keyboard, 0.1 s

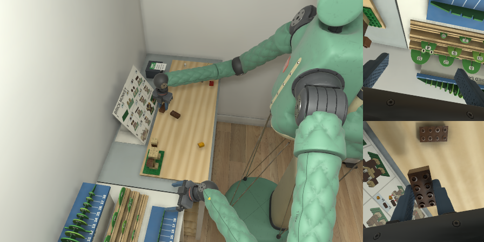R -119 1206 1124, 0 100 0, 90 0 -43, 31. L -55 1162 525, -74 64 18, -24 0 -97, 110. Base. Camera 2112, -1 77 64, 100 1 0

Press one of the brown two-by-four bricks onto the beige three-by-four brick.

R> a3 r5 s24 q1 x31
